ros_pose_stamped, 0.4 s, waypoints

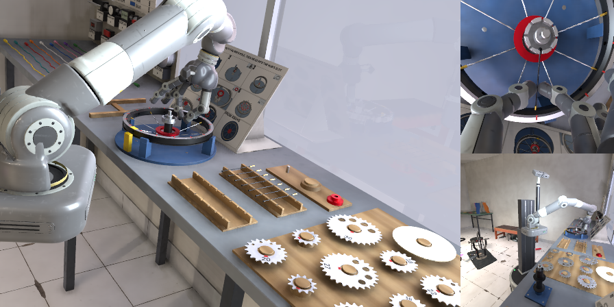R 394 548 81, -25 -2 -97, -73 66 17, 1, tips 0 -13 176, 30 105 170, 0 11 178, -30 105 171. Base. Camera 232 -864 552, 21 90 -38, 98 -16 15
pose: {position: {x: 0.3943, y: 0.5479, z: 0.0805}, orientation: {x: 0.413, y: -0.902, z: -0.041, w: 0.120}}
gripper: {position: 0.0006}
thumb: {thumb_x: 0.0000, thumb_y: -0.0131, thumb_z: 0.1760}
index: {index_x: 0.0303, index_y: 0.1051, index_z: 0.1703}
middle: {middle_x: 0.0000, middle_y: 0.0108, middle_z: 0.1782}
ring: {ring_x: -0.0303, ring_y: 0.1052, ring_z: 0.1711}
base: {forward: 0.0000, left: 0.0000, turn_left: 0.000}

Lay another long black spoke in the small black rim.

pose: {position: {x: 0.3943, y: 0.5480, z: 0.0804}, orientation: {x: 0.413, y: -0.902, z: -0.041, w: 0.120}}
gripper: {position: 0.0062}
thumb: {thumb_x: 0.0000, thumb_y: -0.0164, thumb_z: 0.1759}
index: {index_x: 0.0303, index_y: 0.1149, index_z: 0.1648}
middle: {middle_x: 0.0000, middle_y: 0.0132, middle_z: 0.1782}
ring: {ring_x: -0.0303, ring_y: 0.1162, ring_z: 0.1641}
